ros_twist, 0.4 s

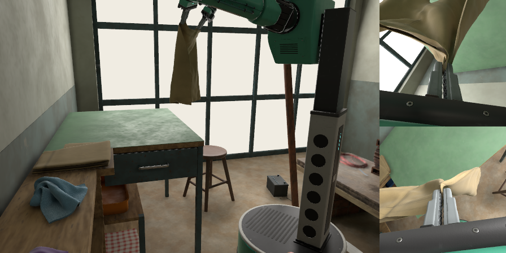R 697 -21 1396, 36 42 -83, 42 -87 -26, 4. L 572 274 1399, 52 -19 -83, -9 96 -28, 3. Base. Camera -439 1445 1225, 61 -75 -25, -77 -64 1

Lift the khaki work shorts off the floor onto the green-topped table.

right_twist: {linear: {x: 0.006, y: 0.000, z: 0.025}, angular: {x: 0.05, y: 0.00, z: -0.05}}
right_gripper: {position: 0.006}
left_twist: {linear: {x: 0.064, y: 0.057, z: 0.022}, angular: {x: -0.04, y: -0.05, z: -0.10}}
left_gripper: {position: 0.000}
cmd_vel: {linear: {x: 0.000, y: 0.000}, angular: {z: 0.000}}
